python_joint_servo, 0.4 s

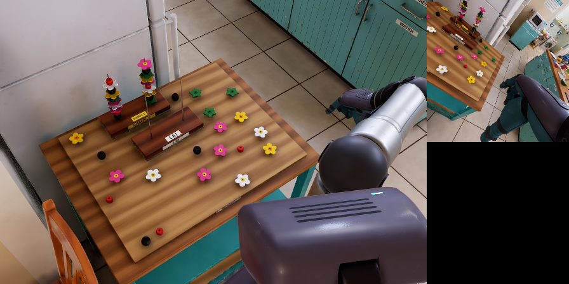R joints 78 9 3 100 39 66 -90, 271 -357 269, 0 0 -100, 100 0 0, 71, tips 15 -12 123, 15 105 124, 6 44 74, -10 40 66, -22 39 59. Torso joints 668. Base. Camera -91 335 1141, 47 -35 -81, -58 -82 2
arm.servo_j([1.363, 0.153, 0.054, 1.747, 0.680, 1.153, -1.566])
arm.gripper.move(0.071)
arm.move_thumb(0.015, -0.012, 0.123)
arm.move_index(0.015, 0.105, 0.124)
arm.move_middle(0.006, 0.044, 0.074)
arm.move_ring(-0.010, 0.040, 0.066)
arm.move_little(-0.022, 0.039, 0.059)
torso.move(0.668)
base.move(0.000, 0.000, 0.000)

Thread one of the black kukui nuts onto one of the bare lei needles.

arm.servo_j([1.274, 0.074, 0.113, 1.896, 0.700, 1.015, -1.504])
arm.gripper.move(0.043)
arm.move_thumb(0.015, 0.007, 0.125)
arm.move_index(0.015, 0.084, 0.126)
arm.move_middle(0.006, 0.043, 0.075)
arm.move_little(-0.021, 0.039, 0.060)
